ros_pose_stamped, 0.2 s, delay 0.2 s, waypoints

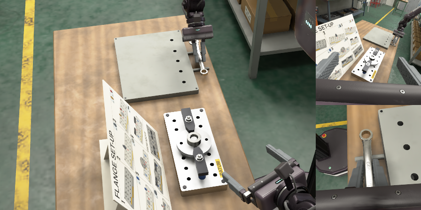R 261 -443 15, 17 66 -73, 97 -25 -1, 16. L 491 270 340, 11 -95 -28, -98 -15 13, 110. Base. Camera 901 826 1208, -24 -66 -71, -93 38 -4
right_pose: {position: {x: 0.2606, y: -0.4431, z: 0.0145}, orientation: {x: -0.737, y: -0.567, z: -0.288, w: 0.227}}
right_gripper: {position: 0.0162}
left_pose: {position: {x: 0.4914, y: 0.2703, z: 0.3400}, orientation: {x: 0.632, y: -0.491, z: 0.420, w: 0.427}}
left_gripper: {position: 0.1100}
base: {forward: 0.0000, left: 0.0000, turn_left: 0.000}

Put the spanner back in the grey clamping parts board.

right_pose: {position: {x: 0.2609, y: -0.4416, z: 0.0148}, orientation: {x: -0.738, y: -0.567, z: -0.288, w: 0.227}}
right_gripper: {position: 0.0000}
left_pose: {position: {x: 0.4907, y: 0.2710, z: 0.3403}, orientation: {x: 0.632, y: -0.491, z: 0.421, w: 0.427}}
base: {forward: -0.0002, left: -0.0003, turn_left: 0.000}
